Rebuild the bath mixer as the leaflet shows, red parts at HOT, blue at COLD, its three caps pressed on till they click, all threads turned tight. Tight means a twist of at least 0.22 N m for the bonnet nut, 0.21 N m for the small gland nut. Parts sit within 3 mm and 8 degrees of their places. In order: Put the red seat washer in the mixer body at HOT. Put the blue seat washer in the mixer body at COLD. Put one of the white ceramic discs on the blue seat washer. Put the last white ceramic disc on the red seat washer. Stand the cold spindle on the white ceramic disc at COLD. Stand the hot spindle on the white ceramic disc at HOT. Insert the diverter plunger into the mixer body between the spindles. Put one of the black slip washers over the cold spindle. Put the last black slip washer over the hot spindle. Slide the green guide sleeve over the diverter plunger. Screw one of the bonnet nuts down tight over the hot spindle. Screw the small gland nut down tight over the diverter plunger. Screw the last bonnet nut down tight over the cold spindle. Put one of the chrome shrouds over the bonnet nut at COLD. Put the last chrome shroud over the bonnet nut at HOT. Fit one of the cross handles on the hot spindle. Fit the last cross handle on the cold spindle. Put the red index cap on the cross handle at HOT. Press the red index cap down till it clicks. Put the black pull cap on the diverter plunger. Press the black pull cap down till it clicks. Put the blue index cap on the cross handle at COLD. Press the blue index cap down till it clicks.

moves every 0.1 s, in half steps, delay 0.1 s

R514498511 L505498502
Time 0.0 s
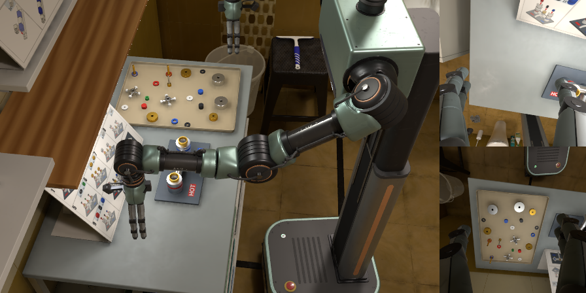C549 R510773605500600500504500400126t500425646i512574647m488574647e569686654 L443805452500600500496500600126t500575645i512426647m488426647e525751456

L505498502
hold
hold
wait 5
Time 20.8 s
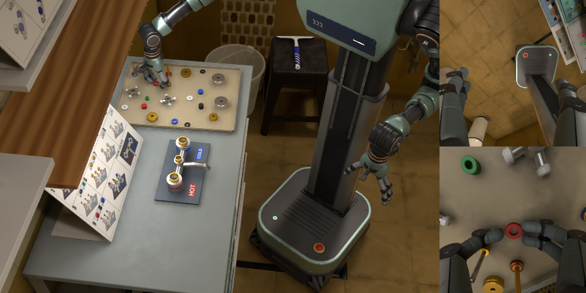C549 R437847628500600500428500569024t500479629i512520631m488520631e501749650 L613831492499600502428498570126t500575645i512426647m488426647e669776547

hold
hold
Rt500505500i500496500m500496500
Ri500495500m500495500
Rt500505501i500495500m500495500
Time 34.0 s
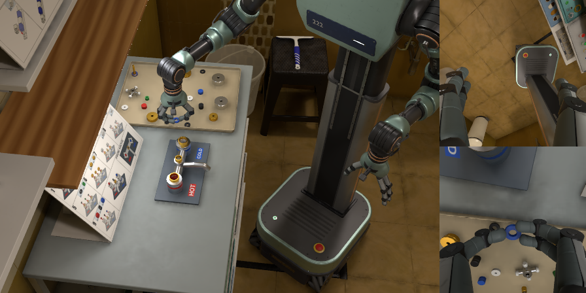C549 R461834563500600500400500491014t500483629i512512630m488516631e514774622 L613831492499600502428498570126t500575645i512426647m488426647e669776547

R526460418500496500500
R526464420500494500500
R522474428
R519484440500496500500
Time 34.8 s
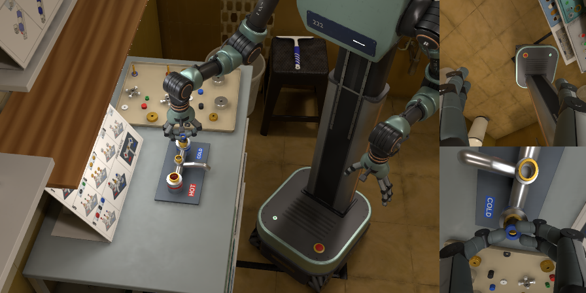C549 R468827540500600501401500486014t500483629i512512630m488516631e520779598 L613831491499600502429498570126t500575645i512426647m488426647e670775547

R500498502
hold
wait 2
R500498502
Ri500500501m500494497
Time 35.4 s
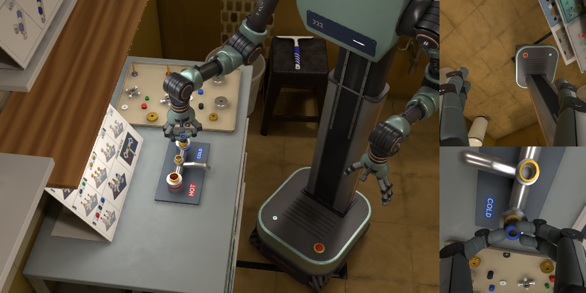C549 R468827540500600501401500485014t500483629i512512630m488516631e520779598 L613831491499600502428498570126t500575645i512426647m488426647e670775547

R500500502
hold
Ri500499499
hold
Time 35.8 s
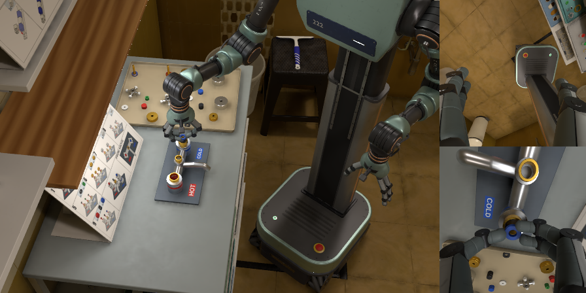C549 R468828540500600501401500485014t500483629i512512630m488516631e520779598 L613831491499600502429498570126t500575645i512426647m488426647e670775547

Rt500504498i500498498m500493496
R502500500t500505498i500498499m500493497
R502502498
R502502496
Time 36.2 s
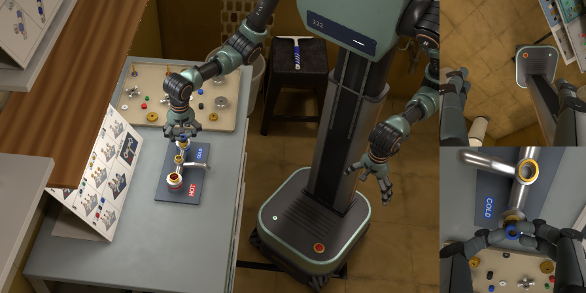C549 R468828540500600501401500485014t500482630i512511630m488516631e520779598 L613831491499600502429498570126t500575645i512426647m488426647e670775547

hold
hold
hold
R500500500
R500504500
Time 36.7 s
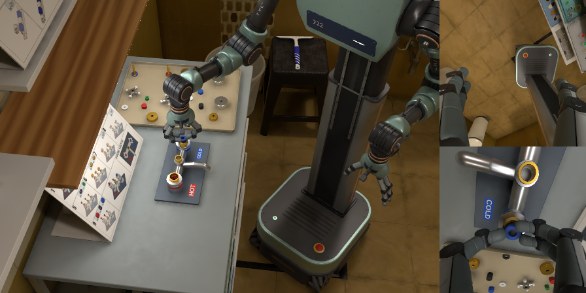C549 R468829539500600501401500485014t500482630i512511630m488516631e520779597 L613831491499600502429498570126t500575645i512426647m488426647e670775547

R500504500
R502504502
R502504502
hold
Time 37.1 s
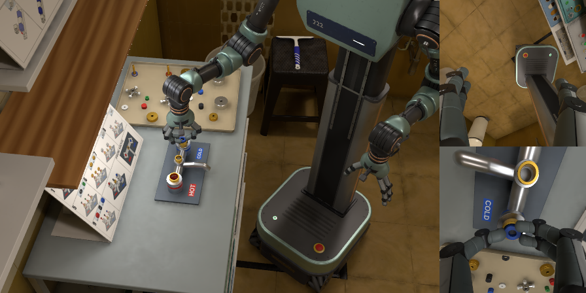C549 R468830539500600501401500485014t500482630i512511630m488516631e520779597 L613831491499600502428498570126t500575645i512426647m488426647e670775547

hold
Rt500504498i500499500m500495497
Rt500501499i500499500m500498499
Rt500499500i500501500m500501500
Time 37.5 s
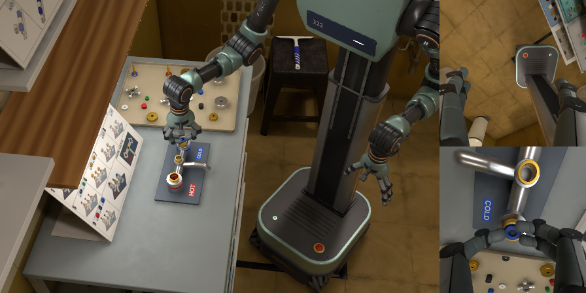C549 R468830539500600501401500485014t500482630i512511630m488516631e520779597 L613831491499600502429498570126t500575645i512426647m488426647e670775547

Rt500498500i500503500m500502500
Rt500496500i500504500m500504500
Rt500495500i500505500m500504500
Ri500503500
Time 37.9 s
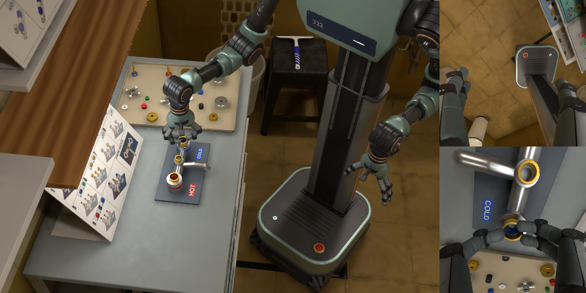C549 R468830539500600501401500485021t500479630i512515630m488519631e520779597 L613831491499600502429498570126t500575645i512426647m488426647e670775547

hold
R502500500t500500501
Rt500501500i500503500
hold
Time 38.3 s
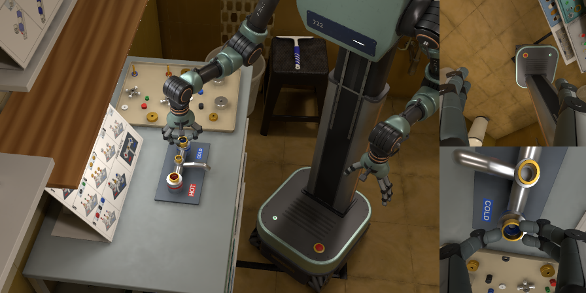C549 R468830539500600501401500485024t500477630i512516630m488520631e521779597 L613831491499600502429498570126t500575645i512426647m488426647e670775547

hold
Rt500501500
Ri500501500
hold
R500496502
R500484506
R501474514498498500500t500501499
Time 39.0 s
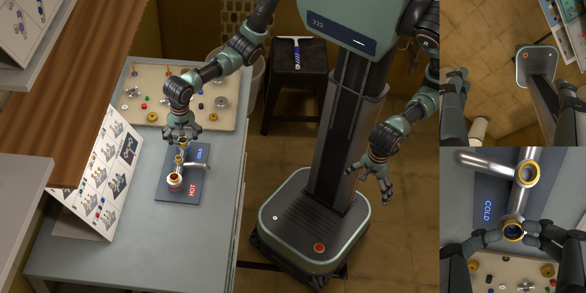C549 R468830539500600501401500485025t500478630i512519630m488520631e520779598 L613831491499600502429498570126t500575645i512426647m488426647e670775547

R503480542500488500500
R506490572500474500500m500499500
R506502596500462500500
R504510608500454500500
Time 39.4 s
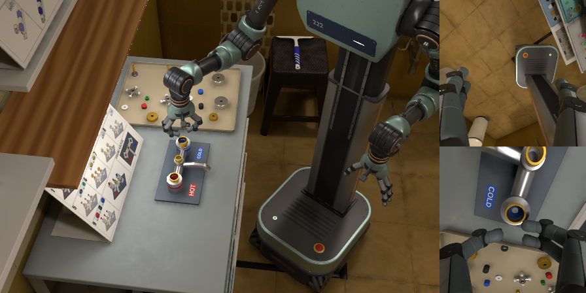C549 R468826547500600500403500476024t500479629i512519630m488520631e519778607 L613831491499600502429498570126t500575645i512426647m488426647e670775547

R505514614500450500500
R507514610500450500500
R506516608500450500500
R506520608500450498500
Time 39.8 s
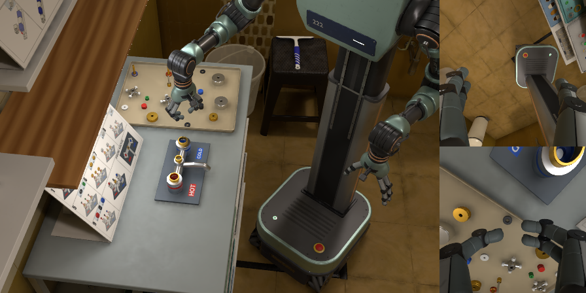C549 R469830574499600500420499439023t500479629i512519630m488520631e514765642 L613831492499600502429498570126t500575645i512426647m488426647e670776547

R506522608500448498500
R506522604500448500500
R505520594500450500500
R504520576500452500500
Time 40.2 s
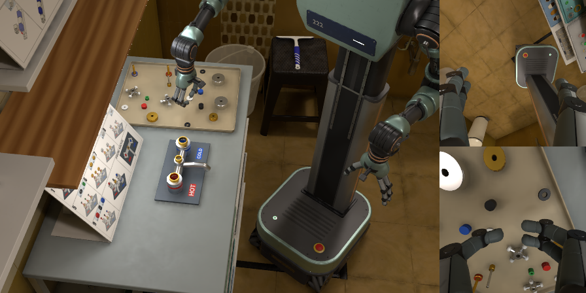C549 R470834594500600500445500416023t500479629i512519630m488520631e508747657 L613831492499600502429498570126t500575645i512426647m488426647e670776547

R502518550500458500500
R502516530500468500500
R503508514500482500500
hold
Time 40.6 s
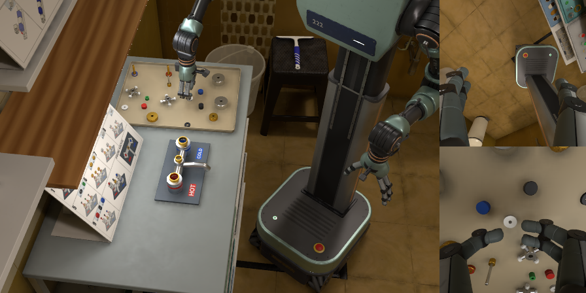C549 R470839607500600500476500403023t500479629i512519630m488520631e504735662 L613831492499600502428498570126t500575645i512426647m488426647e669776547

hold
hold
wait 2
R502498498
hold
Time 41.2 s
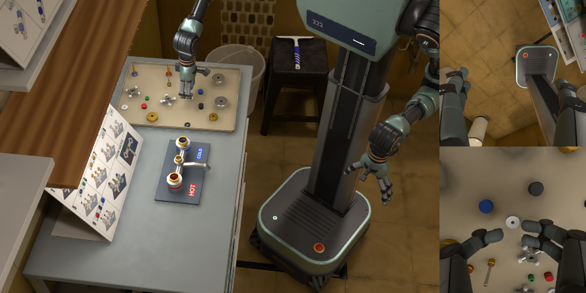C549 R470839607500600500476500403023t500479629i512519630m488520631e504735662 L613831492499600502429498570126t500575645i512426647m488426647e669776547

hold
hold
R502506500
R502516500
R502522502
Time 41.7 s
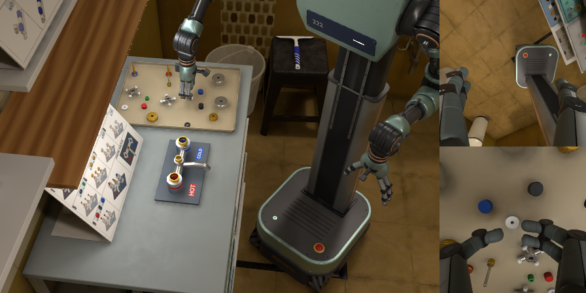C549 R470840607500600500476500403023t500479629i512519630m488520631e505736662 L613831492499600502428498570126t500575645i512426647m488426647e669775547

R502526502
R502524500
R502518500
R502510500
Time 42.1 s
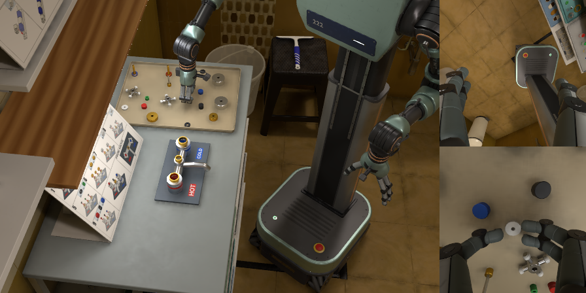C549 R470845607500600500476500403023t500479629i512519630m488520631e511745661 L613831492499600502428498570126t500575645i512426647m488426647e669776547

R502506500
hold
hold
hold
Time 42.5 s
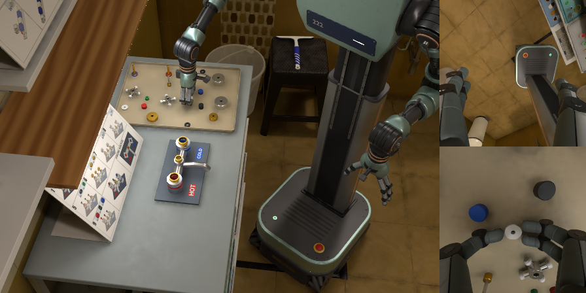C549 R470847607500600500476500403023t500479629i512519630m488520631e512747660 L613831492499600502429498570126t500575645i512426647m488426647e669776547

Rt500505500i500496500m500495499
hold
Ri500496500m500495500
Rt500498500i500495500m500500501
Rt500499500i500500501m500499500
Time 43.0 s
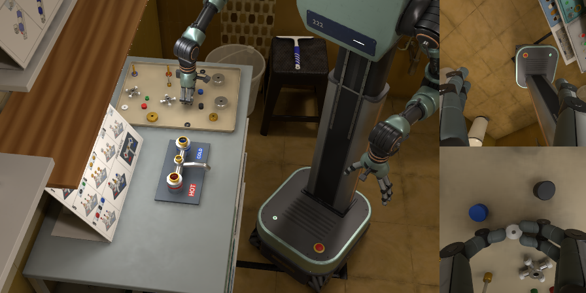C549 R470847607500600500476500403017t500482630i512516630m488516631e512747660 L613831492499600502429498570126t500575645i512426647m488426647e669776547

Rt500501499i500499499m500498499
Rt500503498i500499498m500497498
Rt500503499i500498499
Rm500497499
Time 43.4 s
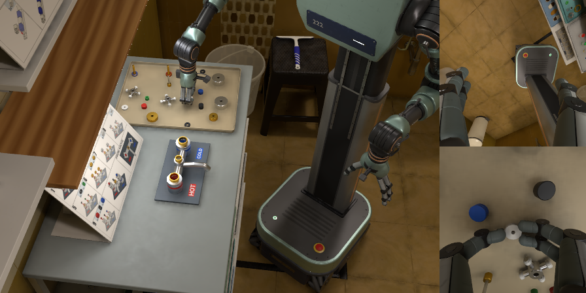C549 R470847607500600500476500403016t500482629i512515630m488516631e512747660 L613831492499600502429498570126t500575645i512426647m488426647e669776547

hold
Rt500504499i500497499
Rm500496498
hold
R500494498
R500488498
R501476492
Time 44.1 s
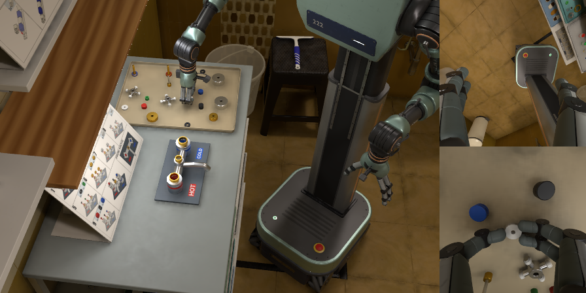C549 R470846607500600500476500403016t500482630i512515630m488516631e512746661 L613831492499600502429498570126t500575645i512426647m488426647e669776547

R500464480
R501458456
R500460428500502500500
R499464410500504500500
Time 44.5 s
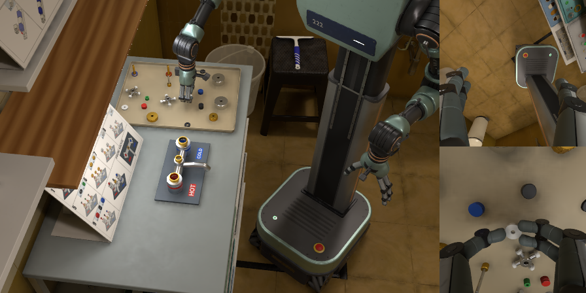C549 R470839600500600500476500403016t500482630i512515630m488516631e509747658 L613831492499600502429498570126t500575645i512426647m488426647e669776547

R496470404502506500500
R498472400500506500500
R498474400500506500500
R498476402500506502500
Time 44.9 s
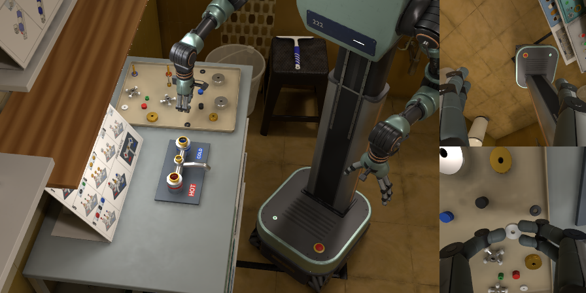C549 R469834582500600500473500404016t500482630i512515630m488516631e513762646 L613831492499600502429498570126t500575645i512426647m488426647e669776547

R498478404500506502500
R498478400500506500500
R496480400500506500500
R497484406500506502500
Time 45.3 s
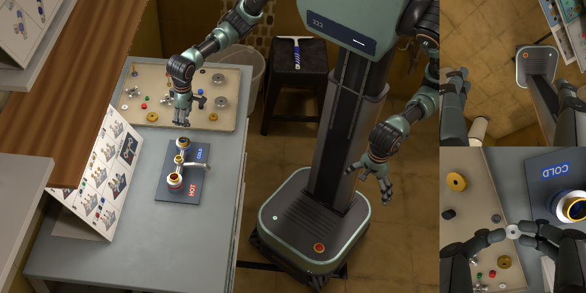C549 R468829560500600500468500405016t500482630i512515630m488516631e517775622 L613831491499600502429498570126t500575645i512426647m488426647e669776547

R500488420500506502500
R501494440500506500500
R501500462
R500504480
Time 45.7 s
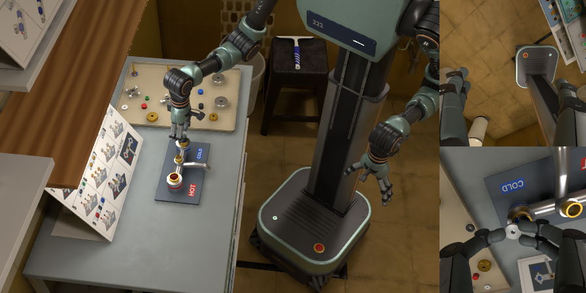C549 R468827541500600500464501407016t500482630i512515630m488516631e520779600 L613831491499600502428498570126t500575645i512426647m488426647e670775547

hold
hold
hold
hold
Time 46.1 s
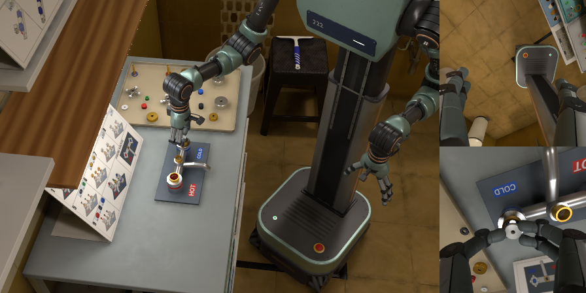C549 R468828539500600500464500407016t500482630i512515630m488516631e520779598 L613831491499600502428498570126t500575645i512426647m488426647e670775547

R500498502500502500500
R500498504
R500498504
hold
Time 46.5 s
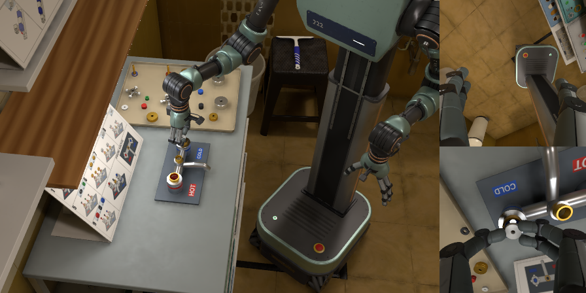C549 R467828540500600500463500407016t500482630i512515630m488516631e520779598 L613831491499600502428498570126t500575645i512426647m488426647e670775547

hold
R502502500
R502504500
R502506500
R502508502
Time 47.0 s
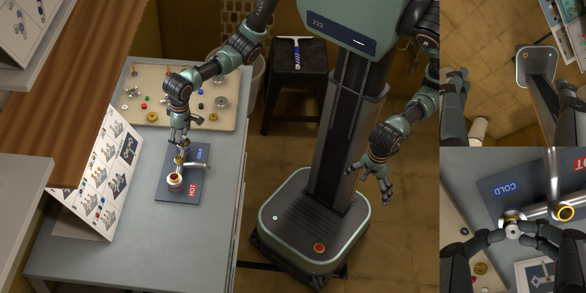C549 R467828540500600500463500407016t500482630i512515630m488516631e520779599 L613831491499600502429498570126t500575645i512426647m488426647e670775547

R502506502
R500504502
Rt500505497i500498499m500497499
hold
